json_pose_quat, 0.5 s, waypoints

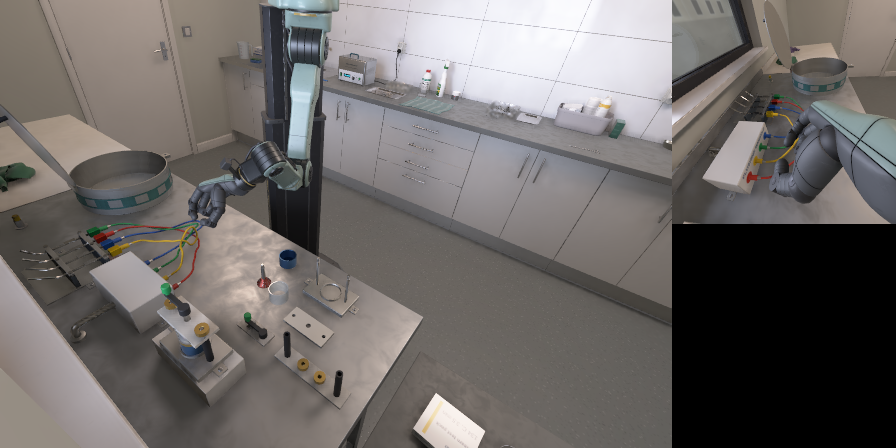R 462 -411 205, 38 -54 -76, -88 -46 -11, 13, tips 22 34 129, 23 79 130, 8 52 90, -13 48 79. Base. Camera 1231 -344 745, -74 32 -59, 35 94 7
{"arm": {"position": [0.462, -0.411, 0.205], "rotation": [0.135, 0.792, -0.501, 0.323], "gripper": 0.013, "thumb": [0.022, 0.034, 0.129], "index": [0.023, 0.079, 0.130], "middle": [0.008, 0.052, 0.090], "ring": [-0.013, 0.048, 0.079]}, "base": [0.000, 0.000, 0.000]}

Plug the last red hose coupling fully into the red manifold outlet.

{"arm": {"position": [0.460, -0.406, 0.214], "rotation": [0.139, 0.784, -0.504, 0.336], "middle": [0.007, 0.052, 0.090], "ring": [-0.013, 0.049, 0.079]}}
